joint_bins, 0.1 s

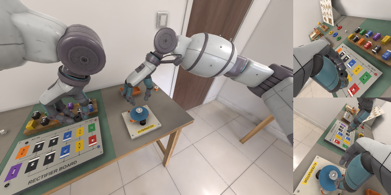R joints 116 56 -67 119 111 -73 -30, 595 -120 140, 0 0 -100, -2 100 0, 43, tips 22 26 153, 30 89 155, 6 90 154. L joints 165 30 -118 127 105 -102 164, 563 126 156, 1 -1 -100, -19 -98 0, 21, tips 22 -35 153, 30 -77 154, 6 -75 154. Torso joints 291. Base. Head -20 39. Camera 255 -30 431, 73 -27 -63, -35 -94 0

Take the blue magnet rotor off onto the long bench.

126 128 127 130 126 130 129 93 128 128 128 128 128 128 128 128 128 128 128 128 128 128 128 128 12 128 128 128 128 128 128 128 128 128 128 128 128 128 128 128
